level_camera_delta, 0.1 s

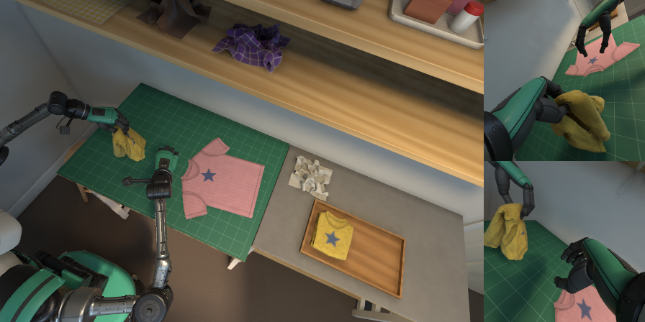R -211 851 449, -15 90 41, 6 -40 91, 40, tips 15 20 124, 21 75 125, 4 74 125, -13 75 122, -27 77 109. L -391 836 561, 23 97 2, -95 23 -19, 0, tips 16 -47 121, 21 -62 126, 4 -59 125, -13 -55 122, -27 -57 109. Base. Camera 1007, 10 87 48, 99 -12 0

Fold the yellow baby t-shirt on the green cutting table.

R491492510503497504501t500500500m500500500l500500500 L502487503500487493500t503481490i499518493m500507497r500500500l500499500 B500500500
